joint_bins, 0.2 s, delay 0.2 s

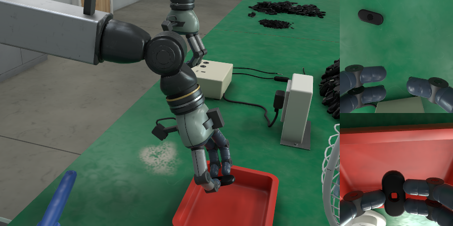R joints -10 82 248 -6 -56 -78, 808 -50 71, 44 0 -90, 0 100 0, 18, tips 0 -20 130, 12 15 131, -12 15 131. L joints 14 90 159 1 -88 -30, 621 310 141, 4 -2 -100, -96 26 -4, 20, tips 0 19 129, 12 -18 131, -12 -18 131. Torso joints 635. Camera 891 -609 475, -27 85 -44, 95 32 4

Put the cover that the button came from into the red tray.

128 124 131 128 132 128 7 128 128 128 128 128 128 128 128 128 128 128 128 128 128 128 41 128 128 128 128 128 128 128 128 128 128
